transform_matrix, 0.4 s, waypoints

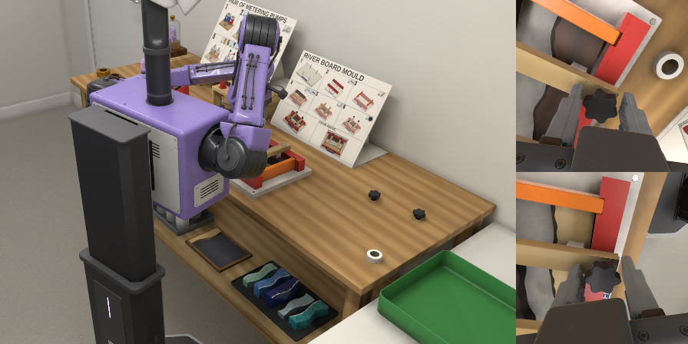R 367 -4 92, 0 1 -100, -99 -15 0, 44. L 578 94 92, 0 0 -100, 100 8 0, 44. Base. Camera -836 -976 958, 69 52 -51, 62 -79 4
right matrix: 0.148 -0.989 0.001 0.367 -0.989 -0.148 0.006 -0.004 -0.006 -0.002 -1.000 0.092; gripper: 0.044
left matrix: -0.075 0.997 -0.001 0.578 0.997 0.075 0.003 0.094 0.004 -0.001 -1.000 0.092; gripper: 0.044
base: 0.000 0.000 0.000

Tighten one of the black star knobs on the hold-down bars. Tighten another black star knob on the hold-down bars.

right matrix: 0.610 -0.792 0.000 0.367 -0.792 -0.610 0.005 -0.004 -0.004 -0.003 -1.000 0.092
left matrix: -0.558 0.830 -0.003 0.577 0.830 0.558 0.002 0.094 0.004 -0.001 -1.000 0.092
